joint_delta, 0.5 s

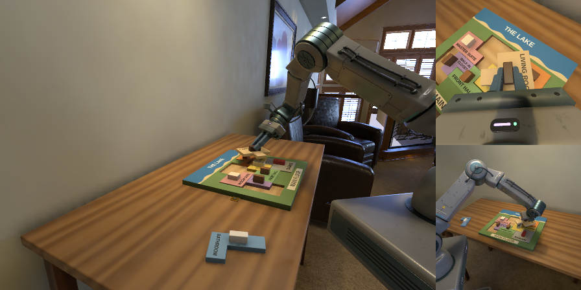R joints -45 55 -51 97 89 84 44, 573 269 89, -8 71 -70, 99 11 0, 19. Torso joints 479. Camera -272 588 347, 94 -18 -27, -19 -98 1

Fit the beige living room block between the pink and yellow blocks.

R508539531378400593442481
